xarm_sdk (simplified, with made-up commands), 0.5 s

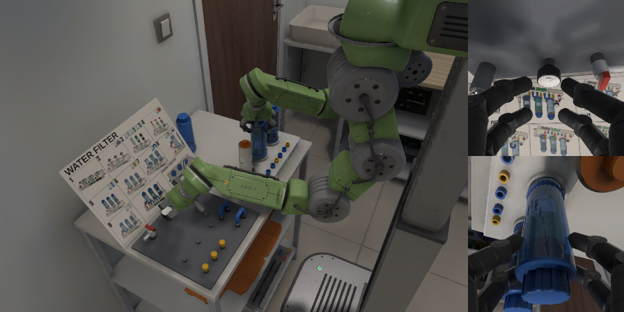R 432 -91 178, 18 -41 -89, 91 41 0, 43, tips 19 -29 146, 18 30 146, -18 29 146, -18 -30 146. L 527 288 106, 56 -10 -82, 18 98 0, 28, tips 18 22 147, 18 -22 147, -18 -22 147, -18 22 147. Base. Camera -12 793 912, 40 -64 -66, -87 -49 -5
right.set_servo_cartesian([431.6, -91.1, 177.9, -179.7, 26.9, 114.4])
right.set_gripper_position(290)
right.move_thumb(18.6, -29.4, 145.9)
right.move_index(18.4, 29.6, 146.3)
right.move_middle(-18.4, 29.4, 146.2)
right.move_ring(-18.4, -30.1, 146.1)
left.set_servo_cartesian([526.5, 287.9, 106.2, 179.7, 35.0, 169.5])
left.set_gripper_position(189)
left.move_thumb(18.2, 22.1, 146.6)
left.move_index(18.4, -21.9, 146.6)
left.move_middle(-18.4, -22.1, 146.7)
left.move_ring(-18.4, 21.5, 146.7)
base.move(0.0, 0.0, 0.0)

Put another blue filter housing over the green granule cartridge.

right.set_servo_cartesian([431.5, -90.1, 177.4, -179.8, 27.0, 114.4])
right.set_gripper_position(363)
right.move_thumb(18.6, -35.6, 146.1)
right.move_index(18.4, 35.6, 146.4)
right.move_middle(-18.4, 34.6, 146.7)
right.move_ring(-18.4, -35.4, 146.5)
left.set_servo_cartesian([526.7, 287.7, 106.2, 179.7, 34.9, 169.5])
left.set_gripper_position(192)
left.move_thumb(18.2, 22.3, 146.7)
left.move_index(18.4, -22.2, 146.7)
left.move_middle(-18.4, -22.2, 146.7)
left.move_ring(-18.4, 21.7, 146.7)
base.move(0.1, 0.1, 0.0)
